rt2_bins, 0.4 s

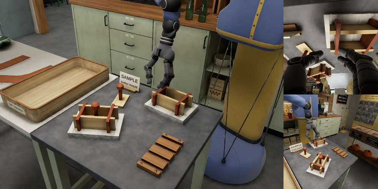R 734 -78 924, 39 10 -92, -15 99 4, 45, tips 0 -35 176, 15 33 178, -15 33 178. Camera 1431 640 1493, -55 -64 -54, -76 64 1

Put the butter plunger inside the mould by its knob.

0 173 85 141 126 111 75 178 128 128 128 128 128 128 128 128 128
